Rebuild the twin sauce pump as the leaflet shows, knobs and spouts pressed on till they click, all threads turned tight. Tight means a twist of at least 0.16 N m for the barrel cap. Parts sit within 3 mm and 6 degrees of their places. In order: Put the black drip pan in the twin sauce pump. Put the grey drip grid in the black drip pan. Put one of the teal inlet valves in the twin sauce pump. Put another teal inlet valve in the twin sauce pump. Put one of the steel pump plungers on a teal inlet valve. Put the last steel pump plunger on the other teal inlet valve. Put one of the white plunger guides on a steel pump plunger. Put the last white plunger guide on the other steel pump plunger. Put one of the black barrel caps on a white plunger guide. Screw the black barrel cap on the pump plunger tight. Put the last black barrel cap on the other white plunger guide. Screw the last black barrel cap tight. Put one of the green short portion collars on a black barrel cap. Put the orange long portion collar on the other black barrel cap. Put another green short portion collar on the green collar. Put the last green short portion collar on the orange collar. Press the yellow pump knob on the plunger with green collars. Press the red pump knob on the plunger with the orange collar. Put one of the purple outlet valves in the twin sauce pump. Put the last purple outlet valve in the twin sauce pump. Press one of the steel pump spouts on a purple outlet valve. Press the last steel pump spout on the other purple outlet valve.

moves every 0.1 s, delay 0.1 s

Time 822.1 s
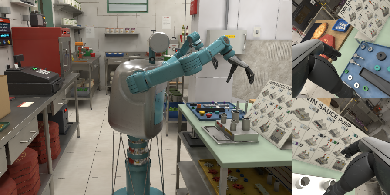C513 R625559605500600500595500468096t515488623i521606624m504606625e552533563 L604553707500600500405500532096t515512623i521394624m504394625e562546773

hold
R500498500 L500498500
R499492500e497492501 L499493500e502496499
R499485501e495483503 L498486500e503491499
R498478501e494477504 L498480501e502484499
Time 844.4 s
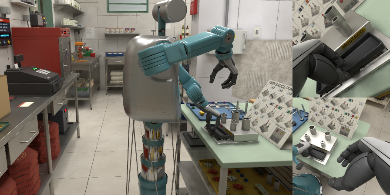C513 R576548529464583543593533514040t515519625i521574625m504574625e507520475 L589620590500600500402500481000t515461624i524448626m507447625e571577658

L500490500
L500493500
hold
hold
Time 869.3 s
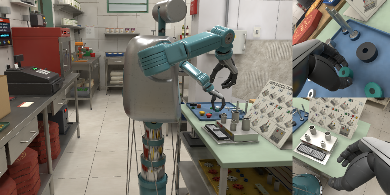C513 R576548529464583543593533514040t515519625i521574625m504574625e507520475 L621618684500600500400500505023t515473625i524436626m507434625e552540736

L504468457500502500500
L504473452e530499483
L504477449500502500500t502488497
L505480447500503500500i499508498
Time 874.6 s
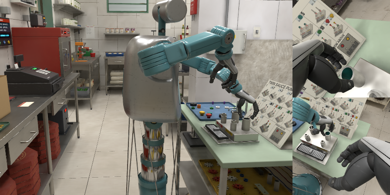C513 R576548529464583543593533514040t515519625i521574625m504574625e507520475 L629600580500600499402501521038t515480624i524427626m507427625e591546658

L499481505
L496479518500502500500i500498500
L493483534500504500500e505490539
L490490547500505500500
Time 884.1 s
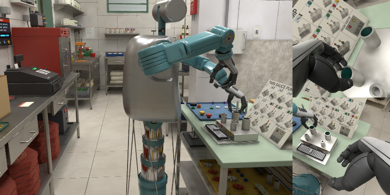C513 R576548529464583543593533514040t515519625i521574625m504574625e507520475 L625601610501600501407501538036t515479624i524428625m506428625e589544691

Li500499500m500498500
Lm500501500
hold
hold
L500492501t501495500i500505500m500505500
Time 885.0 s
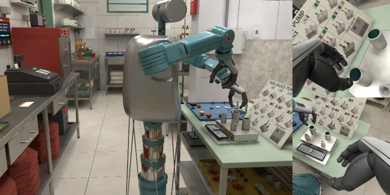C513 R576548529464583543593533514040t515519625i521574625m504574625e507520475 L629593615501600501406501534028t515475624i524432625m506431625e589540695

L525485539500493500500t500499500i500501500m500501500e493485526
L526488541500493500500t500497499i500503499m500502499e491489525
L527489542500493500500t500502500i500499500m501500500e490490523
L527491542500493501500i500499500
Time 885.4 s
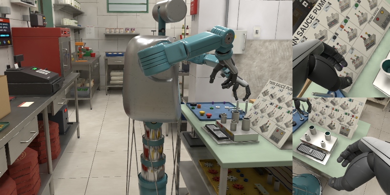C513 R576548529464583543593533514040t515519625i521574625m504574625e507520475 L640588633501600501403501525023t515472624i524434625m506433625e586535706

L527492543500493501500
L527494543500493500500
L528495543499492500500
L527499543500492500500
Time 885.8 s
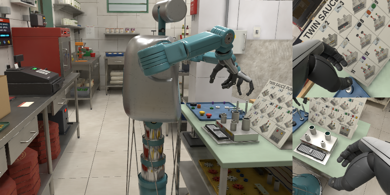C513 R576548529464583543593533514040t515519625i521574625m504574625e507520475 L651585651500600500401500514026t515474624i524433625m507433625e582533712

L526504541500493500500e496497507
L522512534500494500500
L517518527500495499500
L509519515
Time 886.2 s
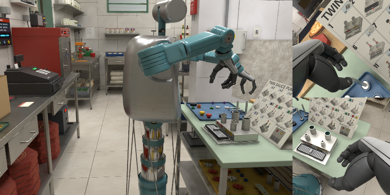C513 R576548529464583543593533514040t515519625i521574625m504574625e507520475 L661589666500600500400500505026t515474624i524433625m507433625e580533714

L504514506
L501508501500500500500
hold
hold
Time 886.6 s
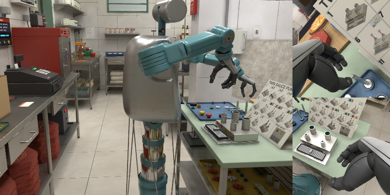C513 R576548529464583543593533514040t515519625i521574625m504574625e507520475 L662593668500600500400500505026t515474624i524433625m507433625e580535714

hold
L500507500
L500515500
L500523500
L500526499
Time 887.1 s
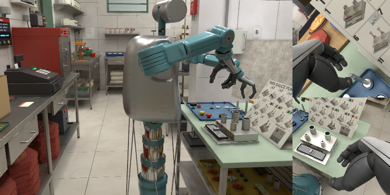C513 R576548529464583543593533514040t515519625i521574625m504574625e507520475 L662597668500600500400500505026t515474624i524433625m507433625e580538713

L500524499
L500520500
L500514501
L500509500
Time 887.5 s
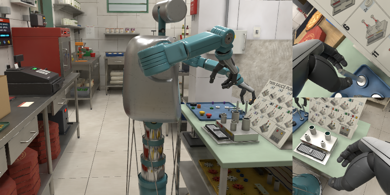C513 R576548529464583543593533514040t515519625i521574625m504574625e507520475 L662607667500600500400500505026t515474624i524433625m507433625e580542711

hold
hold
hold
Lt500496500i500504500m500504500
L500500500
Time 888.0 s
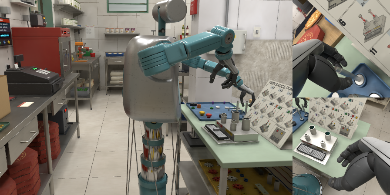C513 R576548529464583543593533514040t515519625i521574625m504574625e507520475 L662609667500600500400500505026t515474624i524433625m507433625e580543711

Lm500504500
Lt500497500i500504500m500504500
Lm500504500
Lt500497500i500504500m500504500
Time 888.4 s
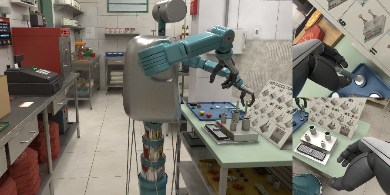C513 R576548529464583543593533514040t515519625i521574625m504574625e507520475 L662609667500600500400500505016t515469624i524438625m507438625e580543711

Lt500497500i500504500m500504500
Lt500497500i500504500m500504500
Lt500497500i500504500m500504500
Lt500497500i500504500m499500500
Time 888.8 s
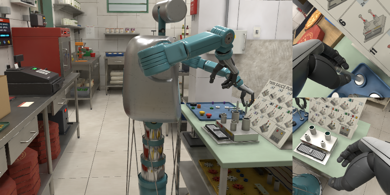C513 R576548529464583543593533514040t515519625i521574625m504574625e507520475 L662609667500600500400500505009t516466624i524443625m507443625e580543711

Lt500502500i500504500
Lt499500500i500501500m500501500
Lt500494499i499501499m500504499
Lt501490497i499503498m500505498
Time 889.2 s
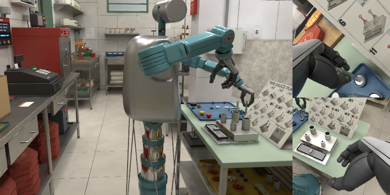C513 R576548529464583543593533514040t515519625i521574625m504574625e507520475 L662609667500600500400500505008t515467624i524445625m506443625e580543711

hold
Li499504499m500505498
Lt500493498
Lt500492498
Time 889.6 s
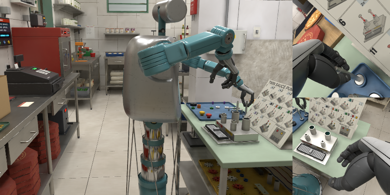C513 R576548529464583543593533514040t515519625i521574625m504574625e507520475 L662609667500600500400500505005t515465624i524445625m507444625e580543711

Lm499505498
L500494500
L500484500e501489504
L500469500t500491497i499504498e501482506
L499455500i499505498m500505498e500478508
